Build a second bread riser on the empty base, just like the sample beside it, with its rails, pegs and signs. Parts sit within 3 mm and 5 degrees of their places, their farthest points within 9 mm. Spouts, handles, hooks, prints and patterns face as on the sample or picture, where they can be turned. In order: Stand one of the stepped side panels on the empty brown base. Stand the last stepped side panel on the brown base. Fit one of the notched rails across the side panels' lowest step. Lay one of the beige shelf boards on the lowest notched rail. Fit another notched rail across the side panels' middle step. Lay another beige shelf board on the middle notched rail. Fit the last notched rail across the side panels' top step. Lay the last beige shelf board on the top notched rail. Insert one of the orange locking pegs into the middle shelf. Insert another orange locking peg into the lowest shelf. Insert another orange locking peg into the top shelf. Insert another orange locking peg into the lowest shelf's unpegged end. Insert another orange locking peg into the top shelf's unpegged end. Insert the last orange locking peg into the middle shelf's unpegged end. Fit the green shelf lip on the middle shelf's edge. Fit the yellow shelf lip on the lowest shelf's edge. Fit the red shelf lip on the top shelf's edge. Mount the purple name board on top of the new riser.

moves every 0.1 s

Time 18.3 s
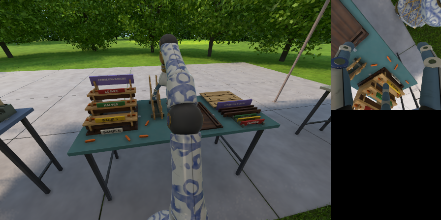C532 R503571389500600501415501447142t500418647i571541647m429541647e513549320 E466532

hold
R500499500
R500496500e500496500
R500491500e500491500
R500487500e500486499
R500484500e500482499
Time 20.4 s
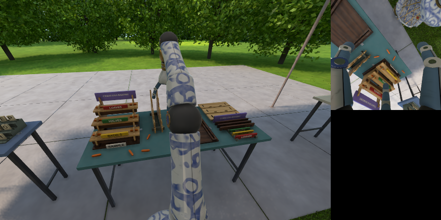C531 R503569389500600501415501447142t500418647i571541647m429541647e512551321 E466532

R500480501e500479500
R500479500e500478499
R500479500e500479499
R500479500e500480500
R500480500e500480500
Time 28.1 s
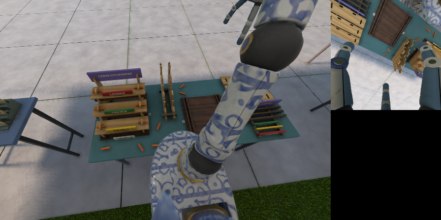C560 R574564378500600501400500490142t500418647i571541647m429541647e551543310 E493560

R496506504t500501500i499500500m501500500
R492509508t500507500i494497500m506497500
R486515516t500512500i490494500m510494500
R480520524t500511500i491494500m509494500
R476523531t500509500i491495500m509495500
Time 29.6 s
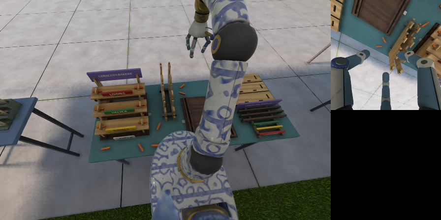C560 R537607403501600500401501489064t500453647i532518647m468518647e540549323 E493560

R471545498t500512499i495498499m505498499
R472544498t500512499
R472544498t500506498i488493496m512493496
R472545499t500501500i499499500m501499500
R472546499500499501500t500503500i497498500m503498500
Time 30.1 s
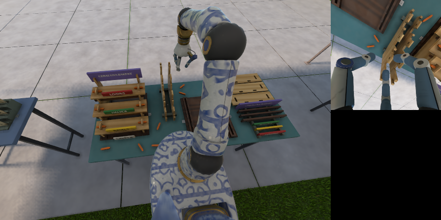C560 R523629402501600500401501489044t500465646i524514645m476514645e535551325 E493560

R474545501t500512497i490494496m510494496
R475545501t500499501i502501501m497501501
R477542502t500497502i506504502m494504502
R482536503t500495502
R488525503
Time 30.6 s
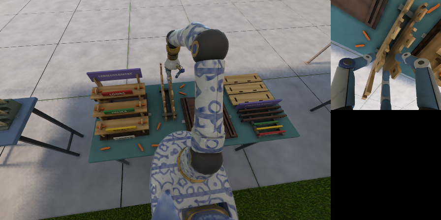C560 R509652403500600500401500488049t500467647i527516647m473516647e530558332 E493560

R493516502
R496508502i501500500m499500500
R499504501
hold
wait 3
R500502502
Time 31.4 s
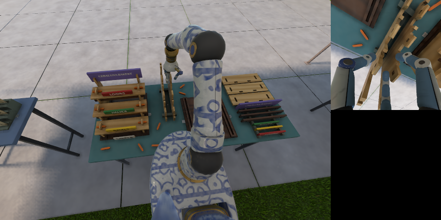C560 R508655403500600501401500488050t500467647i529516647m472516647e529559333 E493560

R500503502
hold
hold
hold
R501507502t500505500i495497500m505497500
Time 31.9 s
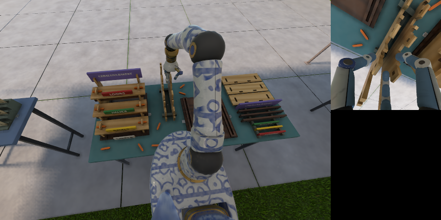C560 R508655403500600501401500488050t500467647i529516647m472516647e529560334 E493560

R502514502500500499500
R501522502t500505500m505497500
R500528501t500505500i495497500m505497500
R500531501t500505500i495497500m505497500
R500529501t500505500i495497500m505497500
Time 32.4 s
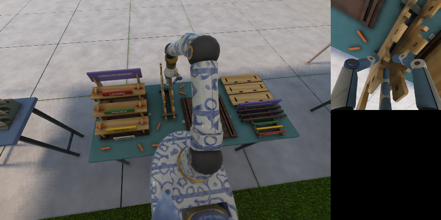C560 R509668403501600500401501488032t500476647i521512647m480512647e528565338 E493560

R499523501t500505500i495497500m505497500
R499517501t500505500i495497500m505497500
R500510501t500505500i495497500m505497500
R500506501t500505500i495497500m505497500
Rt500505500i495497500m505497500
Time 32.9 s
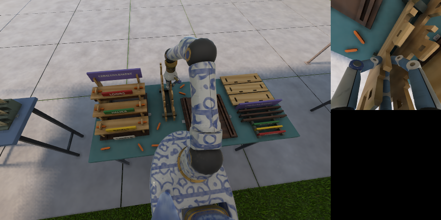C560 R508674404501600501401501488017t500483647i514508647m486508647e528568340 E493560

Rt500500499i495497500m501499500
Ri494496499
Rt500500499i494496499
Ri494496499
Rt500501500i494496499
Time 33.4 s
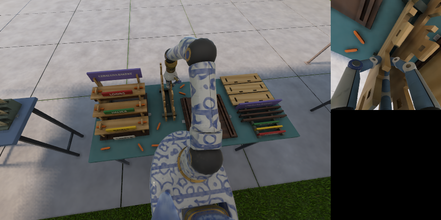C560 R508674403501600501401501488013t500481647i508506648m487507647e528568340 E493560

Rt500507498i492494495m509495496
Rt500518491i479487483m522487485
Rt500528483i470481470m532482473
Rt500530481i470480469m531482471
Ri470480469m530482472
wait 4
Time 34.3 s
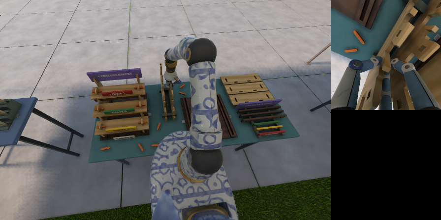C560 R508674403501600501401501488005t500483646i503505645m493505644e528568340 E493560

R500500501
hold
R500500501
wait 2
R500496501
R500490501
R500482500
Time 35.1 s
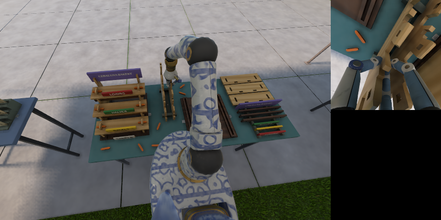C560 R509671403501600501401501488004t500483646i503505645m493505644e528567339 E493560

R500476500
R500479501
R500487501
R500494501
hold
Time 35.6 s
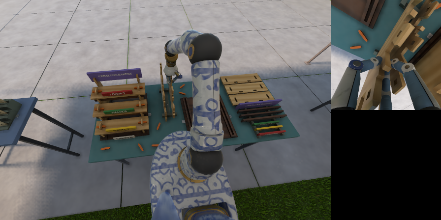C560 R509663403501600501401501488005t500483646i503505645m493505644e529563336 E493560

hold
hold
hold
hold
R500502501
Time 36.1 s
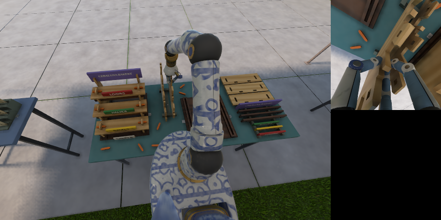C560 R509663403501600501401501488005t500483646i503505645m493505644e529563336 E493560

hold
hold
hold
R501497501
R504492500
R512488498
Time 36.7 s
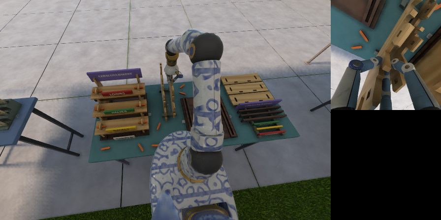C560 R510661403501600501401501488005t500483646i503505645m493505644e529562335 E493560

R521486495
R533489491
R543493488
R549497487
R550500487500499500500
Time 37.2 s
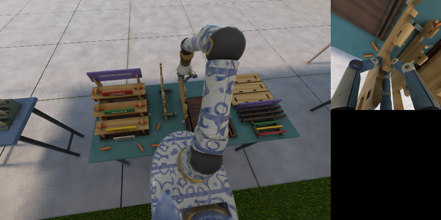C560 R531656397500600501401501488005t500483646i503505645m493505644e538555329 E493560

R550502486
R550503486
R550503486
R550503487500499499500
R551504487
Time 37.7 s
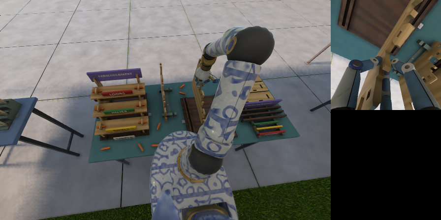C560 R556657389501600502401501486004t500483646i503505645m493505644e551551323 E493560

R549504487
R549504487
R550504486
R550505486500499499500
R549506487
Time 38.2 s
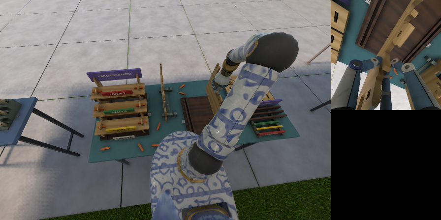C560 R583660381501600501401501485005t500483646i503505645m493505644e563552318 E493560

R548507487
R545508488
R538508490
R530507492
R520506495
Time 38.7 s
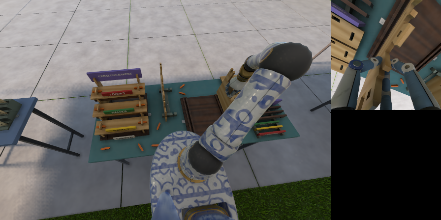C560 R607664374501600501401502485004t500483646i503505645m493505644e573557316 E493560

R512504497
hold
R501500501
hold
hold
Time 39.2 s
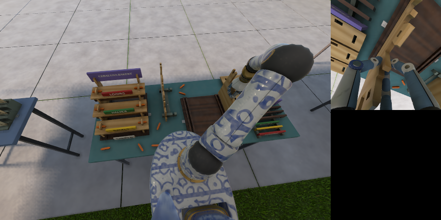C560 R609664374502600501401502485004t500483646i503505645m493505644e575558316 E493560

R500504501
R500507502
R500509502
R500510501
R499510501
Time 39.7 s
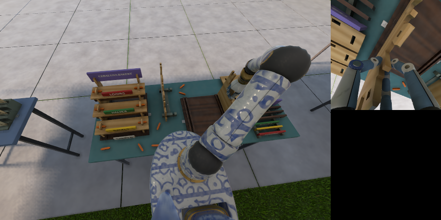C560 R609668374502600501401502485004t500483646i503505645m493505644e576560317 E493560

R499508501
R499507500500499500500
R499507499499499500500
R500508501498500500500
R500509503498500500500
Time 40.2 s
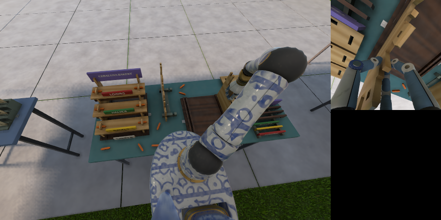C560 R609671374502600500401502485004t500483646i503505645m493505644e577562319 E493560

R500509502498500500500
R500510502
R500512501499500500500
R500512499
R500511500
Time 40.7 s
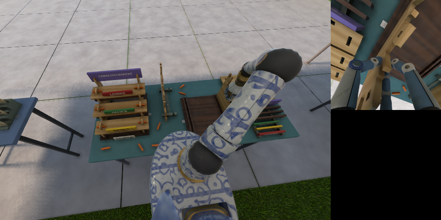C560 R609674375502600499401502484004t500484646i503505645m493505644e577564322 E493560

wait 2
R500506501t500515493i483488487m517490489
R500503501500500500500t500499500i499500500m501500500
Ri501500500m499500500
R499502501t500499500i501500500m499500500
R500496501t500499499i501500499m499500499
